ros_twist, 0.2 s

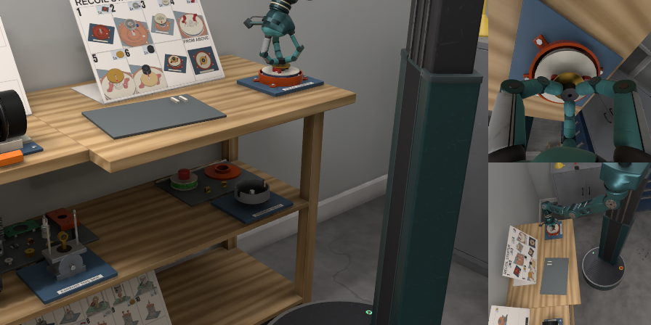R 179 -501 68, -13 -10 -99, -78 -60 17, 23, tips 0 -20 135, 17 10 136, -17 10 136. Base. Camera 351 1373 555, -3 -92 -40, -100 3 2

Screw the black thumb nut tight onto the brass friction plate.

twist: {linear: {x: -0.003, y: 0.005, z: 0.000}, angular: {x: 0.02, y: 0.01, z: -1.81}}
gripper: {position: 0.008}
thumb: {thumb_x: 0.000, thumb_y: 0.000, thumb_z: 0.000}
index: {index_x: 0.000, index_y: 0.000, index_z: 0.000}
middle: {middle_x: 0.003, middle_y: -0.005, middle_z: -0.002}
cmd_vel: {linear: {x: 0.000, y: 0.000}, angular: {z: 0.00}}
